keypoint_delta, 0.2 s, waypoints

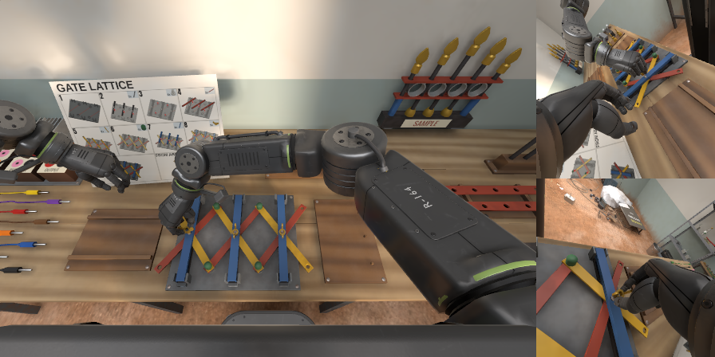R -203 531 222, 0 100 0, -73 0 -68, 4, tips 14 28 105, 14 51 106, 5 38 53, -9 36 47, -19 35 43. L -359 448 288, 0 100 0, -100 0 0, 20, tips 13 -23 104, 20 -56 105, 6 -56 105, -8 -34 56, -18 -33 50. Base. Head 0 55. Camera 598, 0 82 57, 100 0 0

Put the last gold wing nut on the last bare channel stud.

R499501500496500497503500503t501508498i500494498m500499501r500501500l500500501 L500500500500500500500500500t500500500i500500500m500500500l500500500 B500500500
